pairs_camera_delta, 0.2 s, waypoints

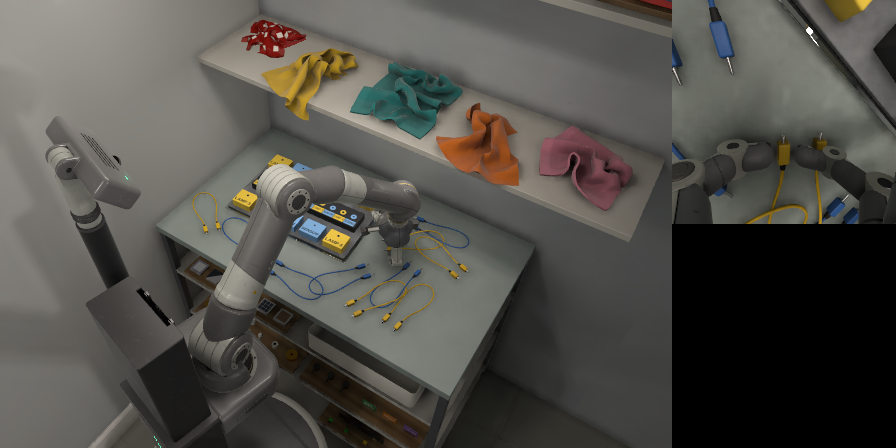R 165 76 1780, -4 51 86, -14 -86 50, 19, tips 0 -22 158, 30 125 157, 0 20 160, -30 125 157. Base. Camera 1381, 0 -67 -74

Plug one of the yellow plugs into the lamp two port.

position x=+0 y=+0 z=+0 grip=-8 thumb thumb_x=+0 thumb_y=+4 thumb_z=+0 index index_x=+0 index_y=+0 index_z=+0 middle middle_x=+0 middle_y=-4 middle_z=+0 ring ring_x=+0 ring_y=+0 ring_z=+0 | base forward=+0 left=+0 turn_left=+0.0
